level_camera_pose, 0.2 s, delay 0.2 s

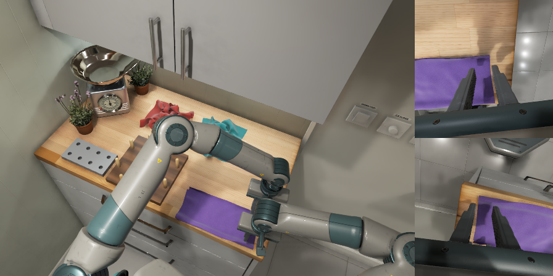R 220 1039 364, 3 100 8, -95 0 32, 33. L 249 1040 459, -4 100 -8, 95 1 -31, 33. Base. Camera 1092, 5 79 61, 100 -6 0
R555760341503600508405500532033 L562760365496600492595501469033 B500500500

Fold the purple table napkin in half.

R555764341501600509405498531033 L562764364495600492595503469033
